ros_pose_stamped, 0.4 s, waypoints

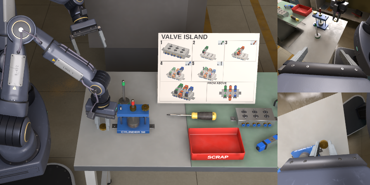R 384 -143 868, 0 0 -100, -88 47 0, 29. L 410 211 978, 16 -74 -65, -98 -16 -6, 110. Base. Camera 245 -1216 2037, 19 71 -68, 97 -26 0
right_pose: {position: {x: 0.3838, y: -0.1429, z: 0.8676}, orientation: {x: 0.514, y: -0.858, z: 0.001, w: 0.002}}
right_gripper: {position: 0.0288}
left_pose: {position: {x: 0.4100, y: 0.2109, z: 0.9783}, orientation: {x: 0.685, y: -0.598, z: 0.334, w: 0.248}}
left_gripper: {position: 0.1100}
base: {forward: 0.0000, left: 0.0000, turn_left: 0.000}

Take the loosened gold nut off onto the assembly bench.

right_pose: {position: {x: 0.3814, y: -0.1443, z: 0.8196}, orientation: {x: 0.334, y: -0.943, z: -0.001, w: 0.000}}
right_gripper: {position: 0.0000}
left_pose: {position: {x: 0.4100, y: 0.2103, z: 0.9784}, orientation: {x: 0.685, y: -0.598, z: 0.334, w: 0.247}}
